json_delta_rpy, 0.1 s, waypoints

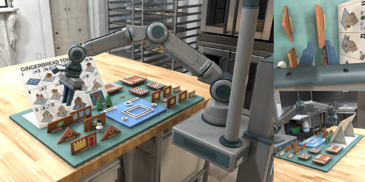R 527 521 1048, 10 26 -96, 99 0 11, 22. Base. Camera -483 1089 1547, 66 -66 -37, -71 -71 0

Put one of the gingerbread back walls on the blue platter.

{"arm": {"position": {"x": -4.3, "y": 20.7, "z": -32.5}, "rotation": {"roll": -13.5, "pitch": -12.4, "yaw": -0.8}}, "base": {"forward": 0.9, "left": 0.0, "turn_left": 0.0}}
